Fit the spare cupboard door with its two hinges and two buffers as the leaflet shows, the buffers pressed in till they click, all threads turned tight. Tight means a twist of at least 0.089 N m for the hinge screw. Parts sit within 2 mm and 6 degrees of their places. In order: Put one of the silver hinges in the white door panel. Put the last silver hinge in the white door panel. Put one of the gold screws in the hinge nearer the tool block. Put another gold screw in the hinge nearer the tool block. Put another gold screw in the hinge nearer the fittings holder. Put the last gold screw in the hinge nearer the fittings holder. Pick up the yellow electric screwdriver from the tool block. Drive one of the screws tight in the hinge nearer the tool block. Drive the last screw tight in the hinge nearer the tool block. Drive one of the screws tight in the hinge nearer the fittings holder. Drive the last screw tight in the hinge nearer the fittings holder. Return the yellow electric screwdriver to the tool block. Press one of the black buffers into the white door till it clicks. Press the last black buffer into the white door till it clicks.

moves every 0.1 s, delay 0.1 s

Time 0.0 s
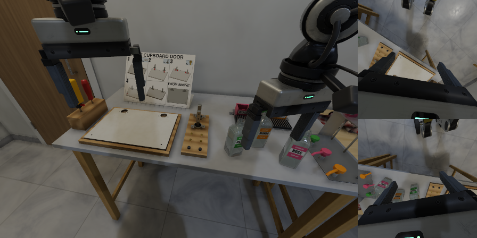C535 R550555307500600500402500480110e608489267 L468534313500600500402500480110e412491270 E488535

hold
R500497500 L500497500
R500490500e500491500 L500490500e500491500
R500482500e500482500 L500482500e500482500
R500478500e500478500 L500478500e500478500
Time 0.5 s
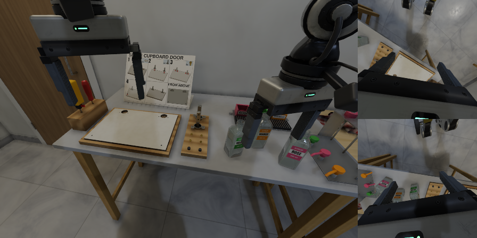C535 R550554307500600500402500480110e608489267 L468533313500600500402500480110e412491270 E488535

R500479500e500479500 L500479500e500479500
R500483500e500480501 L500483500e499481500
R500491500e500488501 L500491500e499489500
hold
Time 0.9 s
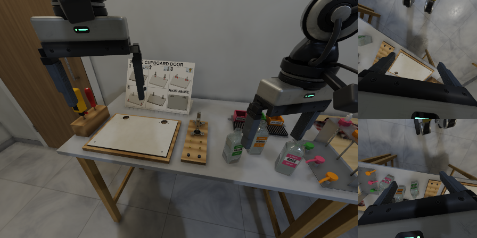C535 R550555307500600500402500480110e608489267 L468534313500600500402500480110e411491270 E488535

hold
hold
hold
R500500500 B500500502
B501500510
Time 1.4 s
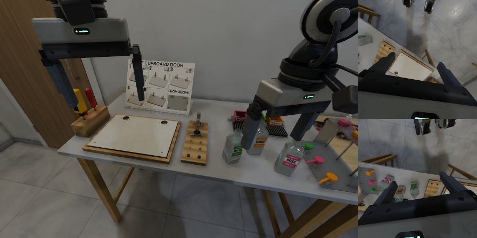C535 R550555307500600500402500480110e608489267 L468534313500600500402500480110e411491270 E488535

B503500524
B505500538
R498500501 B506500550
L499500500 B507501559
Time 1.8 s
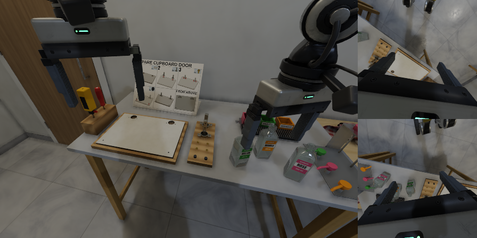C535 R550555308500600500402500480110e607489270 L468534313500600500402500480110e410491269 E488535

L499500499 B508501567
B509500571
B509500573
B509501573
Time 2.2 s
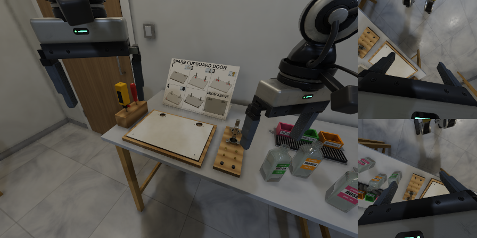C535 R549555308500600500402500480110e607488271 L468534313500600500402500480110e410491268 E488535

B508501569
B507500562
B506500553
B506500542
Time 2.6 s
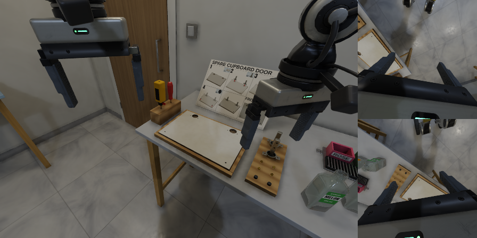C535 R550555308500600500402500480110e607488269 L468534313500600500402500480110e410491269 E488535

B504500530
B502500516
R502500499 L502500500 B503500504
B510500499
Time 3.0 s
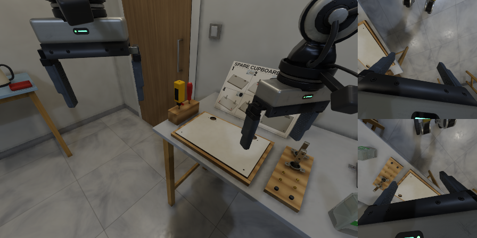C535 R550555308500600500402500480110e608489267 L468534313500600500402500480110e412491271 E488535

B520500499
B531500500
B541500501
B549500501
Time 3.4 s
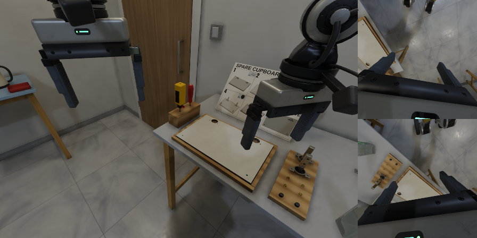C535 R550555308500600500402500480110e608489270 L468534313500600500402500480110e411491273 E488535

B556500500
B562500500
B565500500
B566500500
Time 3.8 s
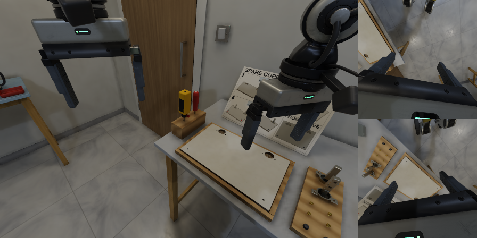C535 R550555308500600500402500480110e608489271 L468534313500600500402500480110e411491274 E488535

B566500500
B565500500
B561500500
B556500500
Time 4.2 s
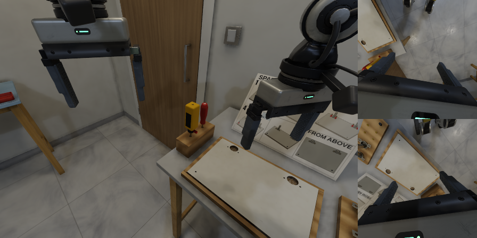C535 R550555307500600500402500480110e608489270 L468534313500600500402500480110e411491273 E488535

B549500501
B541500501
B531500500
B521500499
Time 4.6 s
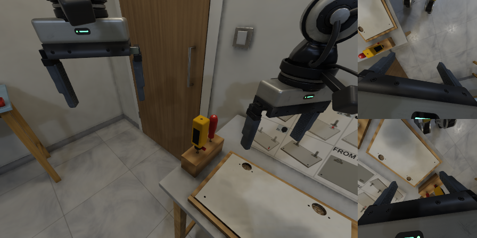C535 R550555307500600500402500480110e608489268 L468534313500600500402500480110e411491271 E488535

R500499498 B510500500
B503500498
B500500490
B501500480
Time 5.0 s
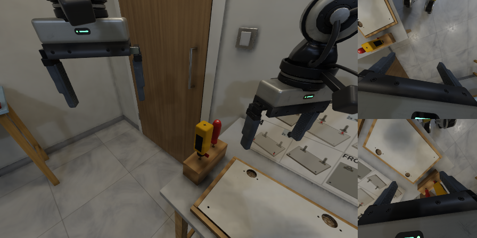C535 R550555307500600500402500480110e609489266 L468534313500600500402500480110e412491271 E488535

B502500470
R501500500 L501500501 B503500461
B504500452
B505500445
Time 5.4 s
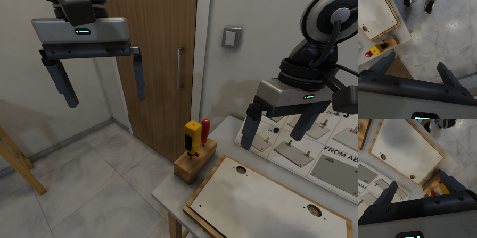C535 R550555307500600500402500480110e610489265 L469534313500600500402500480110e413491273 E488535

B505500438
B505500432
R501500500 B505500427
L501500500 B505500424
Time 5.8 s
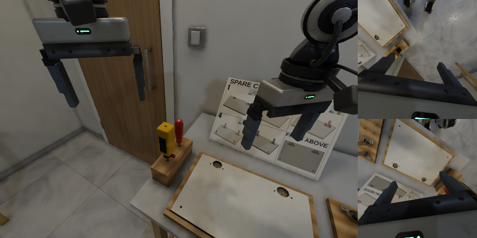C535 R550555307500600500402500480110e610489264 L469534313500600500402500480110e413491273 E488535

B506499421
B506499420
B506500420
B505500422
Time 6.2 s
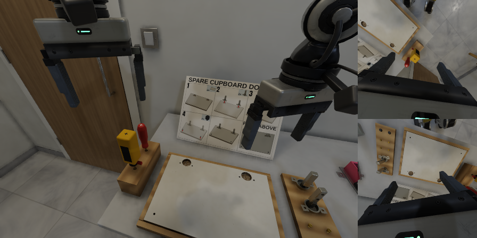C535 R550555307500600500402500480110e610489264 L469534313500600500402500480110e413491273 E488535

B505500425
B505499428
B505499433
B505500439
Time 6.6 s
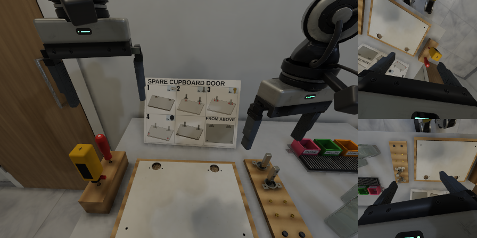C535 R550555307500600500402500480110e610489264 L469534313500600500402500480110e413491273 E488535

B504500447
B503500455
B502500463
L499500499 B502500472
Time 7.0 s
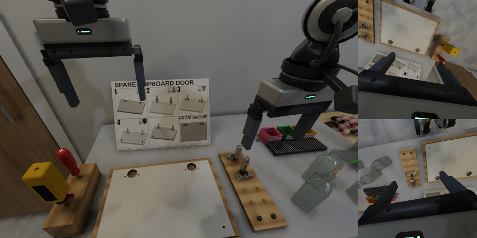C535 R550555307500600500402500480110e609489265 L469534313500600500402500480110e413491272 E488535

R499500500 B501500482
B501500492
R499500500
hold
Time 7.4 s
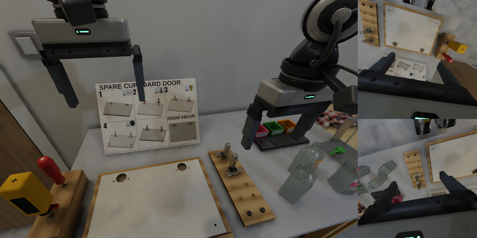C535 R550555307500600500402500480110e609489267 L468534313500600500402500480110e412491270 E488535

hold
hold
hold
E511513
E529536
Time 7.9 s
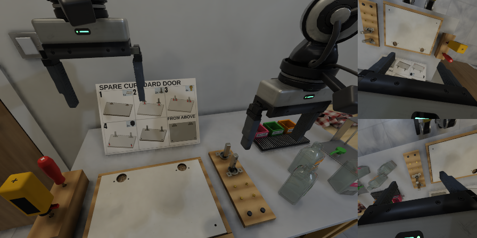C535 R550555307500600500402500480110e609489267 L469534313500600500402500480110e412491270 E488535

E545556
E547558
E533540
hold
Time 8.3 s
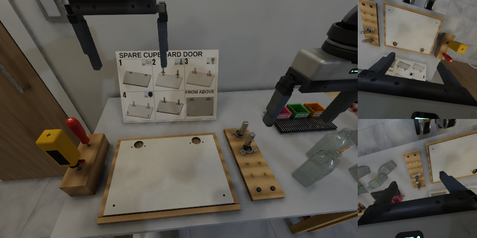C547 R563551300500600500400500497110e614484250 L484529320500600500400500497110e420487287 E498547

hold
hold
hold
hold
hold
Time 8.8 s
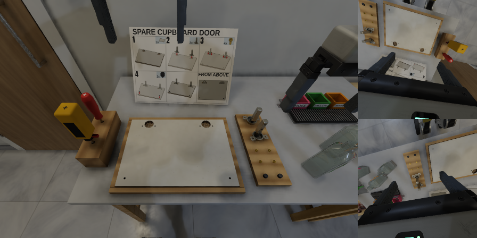C550 R565550298500600500400500501110e614483246 L487529321500600500400500501110e422486291 E500550

B500500501
B500500507
B500500512
B500500511
hold
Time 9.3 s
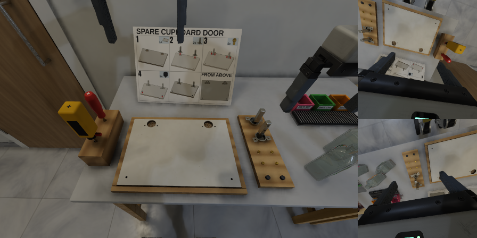C550 R565550298500600500400500501110e614483246 L487529321500600500400500501110e423486291 E500550

hold
hold
hold
R501500500500501500500
R504499499500502500500
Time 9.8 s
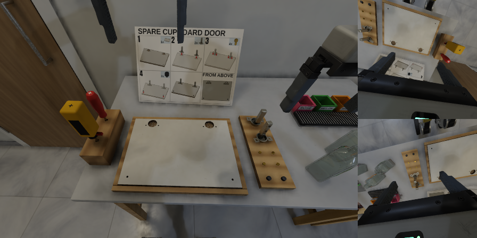C550 R565550298500600500400500501110e614483246 L487529321500600500400500501110e422486291 E500550

R508498499501503500500
R510498498501504500500e506504489
R511498497501505501500e505504487
R513497497501505501500e506505485
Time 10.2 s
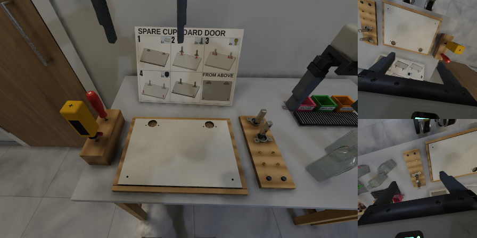C550 R569549298500600501400500506110e617485242 L487529321500600500400500501110e422486291 E500550

R515498496501506501500e508508484
R516499495501507502500e510511483
R516499493501508502500e510514482
R516500493501507503500e510517482
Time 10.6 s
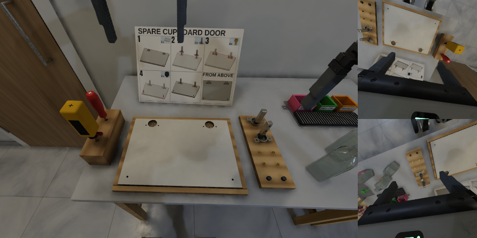C550 R575548296497600503401496516110e620490235 L487529321500600500400500501110e422486291 E500550

R515502492501507503500e510519483 L499500500
R513504492500506504500e510521485
R510505492500506504500e510523488
R507506493500505505500e509525491
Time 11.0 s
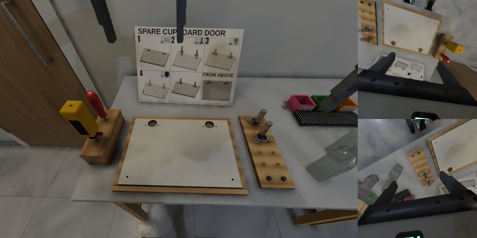C550 R581549292491600505404490526110e625500228 L487528321500600500400500501110e422486291 E500550

R504507494499503505500e510527493
R501508495499502505500e508527498
R498509496499501504500e508529502
R496509497499499504500e506529507
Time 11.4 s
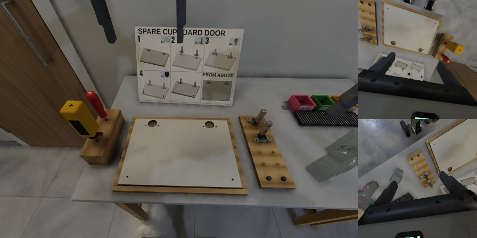C550 R583552290484599505406483530110e629512227 L487529321500600500400500501110e422486291 E500550

R493508498499497503500e505526510
R491507500499496502500e505525513
R490507501499495501500e503521517
R489505501499495500500e502517519
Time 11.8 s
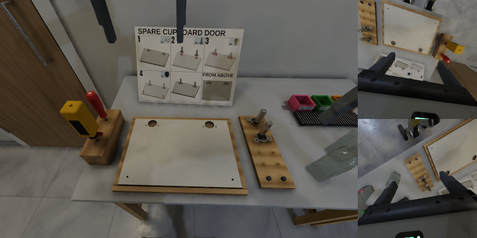C550 R579556289480598503406480526110e631523232 L487529321500600500400500501110e422486291 E500550

R489504502499494499500
R489503503499493498500e499512521
R490502503500493497500e498507521 Le499497500
R491501503500494496500e498503520 Le499499499
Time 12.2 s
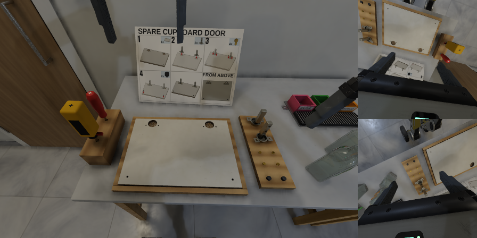C550 R575558290481598499403482517110e630529241 L487529321500600500400500501110e422486291 E500550

R492499503500494495500e497501520 Le500501498
R493498503501494495500e497499520
R495498503501495495500e497497516 Le500499499
R496498502501496495500e497495514 Le500499499
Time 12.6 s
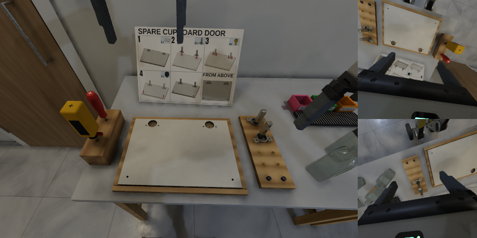C550 R571558292489599499401489508110e629528249 L487529321500600500400500501110e422486290 E500550

R497498502501496495500e496494513 Le500503502
R497498502501496495500
R498498502501497495500
Re498495507
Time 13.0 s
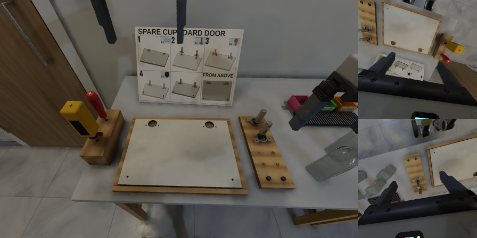C550 R570557292497600500400497502110e628526255 L487529321500600500400500501110e422486291 E500550

R500499501500499498500
Re498495502
hold
hold
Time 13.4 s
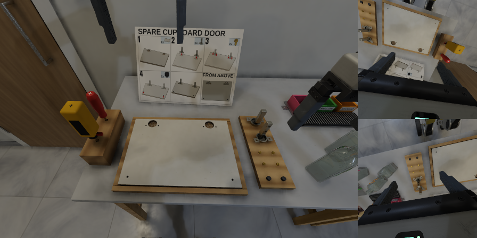C550 R570556293500600500400500501110e627525256 L487529321500600500400500501110e422486291 E500550

hold
R501504507500500500494 L492500500
R501509516500501500482 L481500500
R501516526500502500500 L468500501
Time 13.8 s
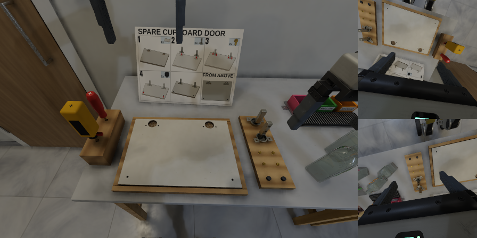C550 R570557295500600500400500501092e627525257 L484529321500600500400500501110e419487290 E500550

R502520534501502500487 L459500501
R504523538501503499500 L455500501
R504524540500503500487 L453500501e468509482
R504524541500503500500e490506520 L452500501e469509480
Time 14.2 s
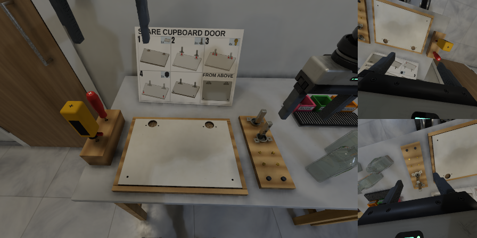C550 R572566310500600500400500505067e624529265 L467529321501600500400501501110e405491284 E500550

R504524541501503500487e489505520 L452500501e471511481
R504524541501503500500 L452500500e473512481
R504524540501503500488 L453500500e476512481
R503523539501503500500 L456500501
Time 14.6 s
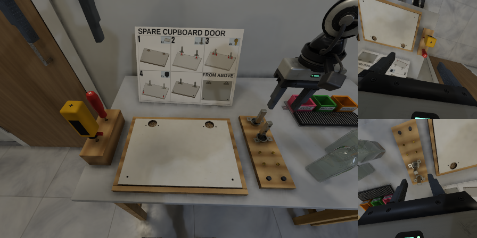C550 R574577327500600499400500510041e619531274 L446529322501600500400501501110e392496275 E500550

R503522535 L461500501
R502520523501501500500 L472500501
R501517510 L483500500
R501510503 L493500499
